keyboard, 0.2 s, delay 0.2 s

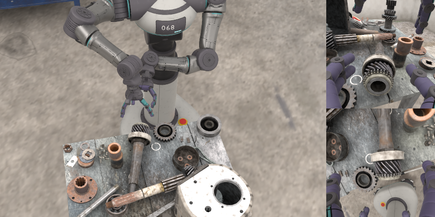R -48 1223 907, 12 93 -34, -98 18 13, 83, tips 0 -50 96, 8 49 97, -8 49 97. L -30 1260 980, -9 16 -98, -100 0 9, 55, tips 0 33 96, 8 -33 97, -8 -33 97. Camera 1394, 2 80 61, 100 -3 0

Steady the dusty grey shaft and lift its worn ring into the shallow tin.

R> f17 L> f17
